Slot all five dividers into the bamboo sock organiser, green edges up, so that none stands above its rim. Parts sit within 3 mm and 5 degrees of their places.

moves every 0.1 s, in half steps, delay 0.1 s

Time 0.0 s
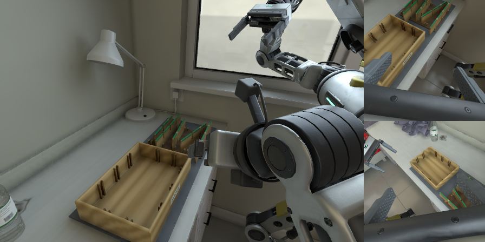C527 R542510397436560452439498580110e592530470 L517558323487565575599514505110e551574240

hold
B500500505
B500500519
B500500538
R499500498 L501500497 B500500553
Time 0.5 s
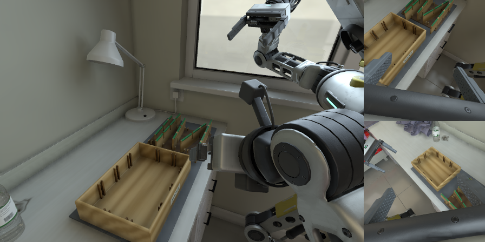C527 R540510395437560450437499577110e589530470 L518558320485565574599514509110e554574239

R498500496 B500500562
B500500564
B500500559
B500500547
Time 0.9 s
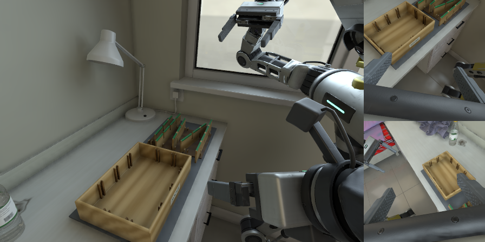C527 R532510380448560439424498565110e568530464 L524558303471565571596514526110e573575230

R501500502 B500500530
B500500512
R502500504 L499500503
hold
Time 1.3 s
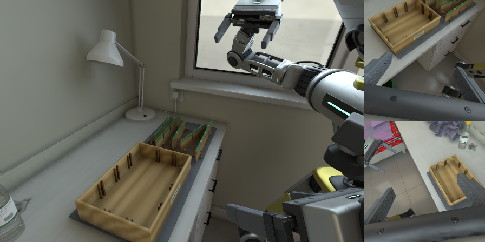C527 R530510374452560436419498559110e557530458 L528558296466565568593514533110e585575227

hold
hold
R491518518504498498500
R480538540509494495500
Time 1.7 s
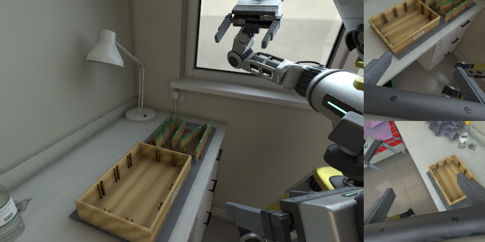C527 R530510375452560436419498559110e557530459 L528558296466565568593514533110e584574227

R470556559512492493500
R464568569514490493500
R461574572515490490500
R462574574515490490500
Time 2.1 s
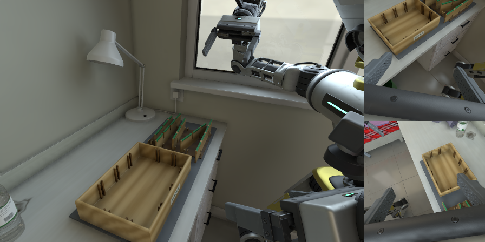C527 R523523388459568439415497553110e564538464 L528558296466565568593514533110e584574227

R464574573516490492500
R462574574516490492500
R462572574516490492500
R462572574516490492500
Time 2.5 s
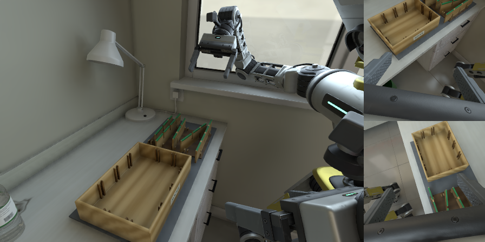C527 R515538404469577444411498546110e571545469 L528558296466565568593514533110e585574227

R463572576516492492500
R461572577516492492500
R462572574516490492500
R463570571514490493500
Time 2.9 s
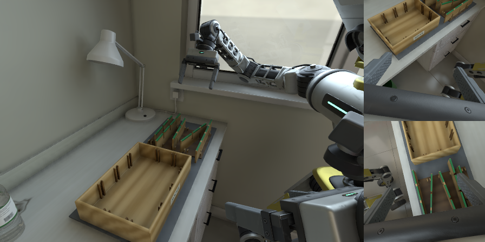C527 R507554420478584451408499540110e574549470 L528558296466565568593514533110e585574227

R470558559512492493500
R478540543512494496500
R489520522
R497506506
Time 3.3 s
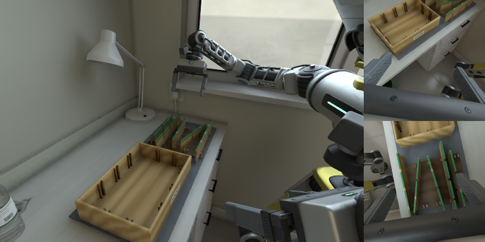C527 R502565431485589457406500534110e572551468 L527558296466565568593514533110e585574227

hold
hold
R486516496500500500460
R474536493500500500460
R460556489500500500460
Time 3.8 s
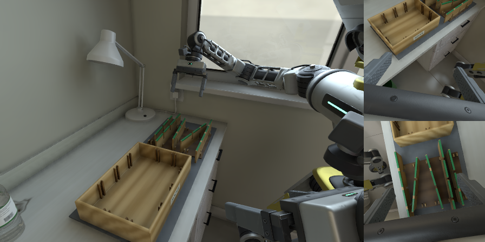C527 R501566431484589458406500534109e572551468 L528558296466565568593514533110e584574227

R454564490500498500460
R449570488498498501460
R449570488498500501475
R451572489
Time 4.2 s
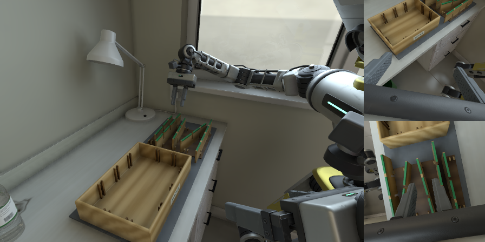C527 R491579429485589457406500533029e566556464 L528558296466565568593514533110e584574227

R456570489
R468564487500498500500
R497502504500500500500 L498500501
hold
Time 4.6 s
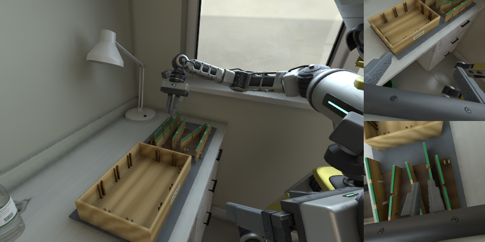C527 R486587428484589457406500534014e563558461 L528558296466565568593514533110e585574227

hold
hold
hold
R498502501
Re503486505
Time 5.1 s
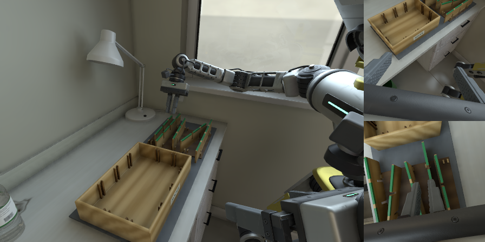C527 R486587429484589457406499534014e563558461 L528558296466565568593514533110e584574227

hold
Re506484508 L500498500
hold
hold
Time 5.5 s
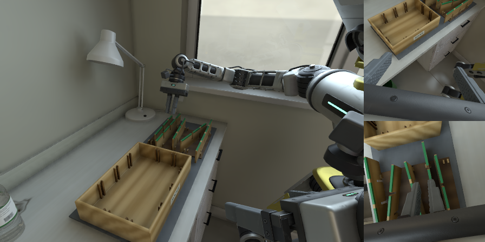C527 R485587429484589457406500534014e563556462 L527558296466565568593514533110e584574227

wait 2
R500500500
Re504480507
Re506468511
Re506464511
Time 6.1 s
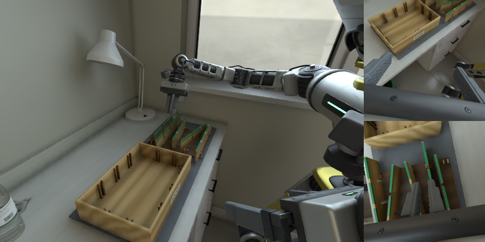C527 R485587429484589457406500534014e564554463 L527558296466565568593514533110e584574227

Re505466509
Re504466507
Re503468505
Re503464505
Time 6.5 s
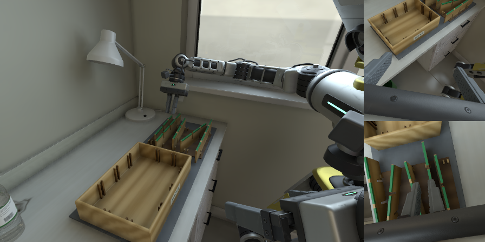C527 R485587429484589457406500534014e565546465 L527558296466565568593514533110e584574227

Re502468504
Re501470502 Le500498500
Re502468499
Re502468499
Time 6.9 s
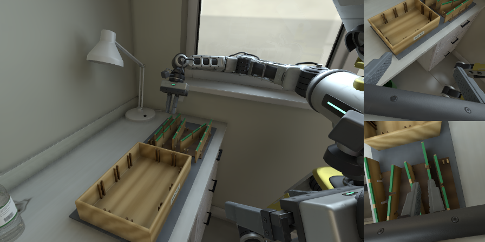C527 R485587429484589457406500534014e565539465 L527558296466565568593514533110e584574227

hold
Re499486498
hold
hold
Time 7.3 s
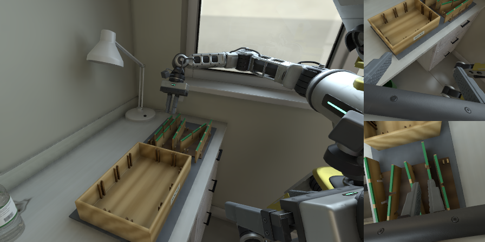C527 R485587429484589457406500534014e565535465 L527558296466565568593514533110e584574227

hold
R489520492
R479540486500498500500
R481550490
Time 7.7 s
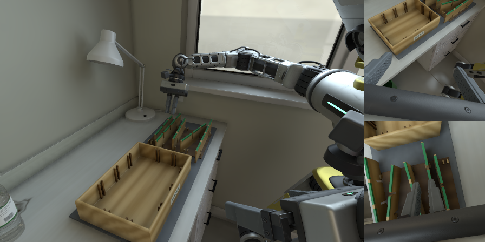C527 R485588429484589457406500534014e564535465 L528558296466565568593514533110e584574227

R488546495
R496528497
R497510499
R500500500
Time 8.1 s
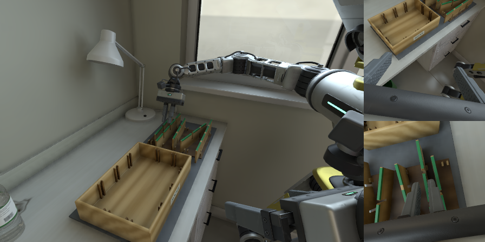C527 R482597427485589456406500533014e561538462 L527558296466565568593514533110e584574227

hold
R500504500
R500522500
R502544499
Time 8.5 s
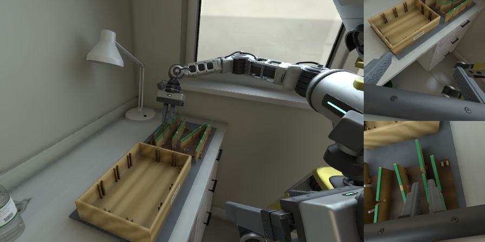C527 R482598427484589456406500533014e561538462 L527558296466565568593514533110e584574227

R502558499
R500556500
R500534500
hold
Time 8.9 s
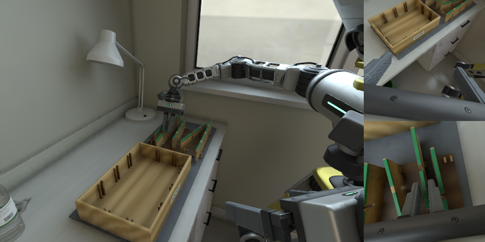C527 R482609427485589456406500533014e560543461 L527558296466565568593514533110e584574227

R500500500
hold
R501500502502500499486
R500500500
hold
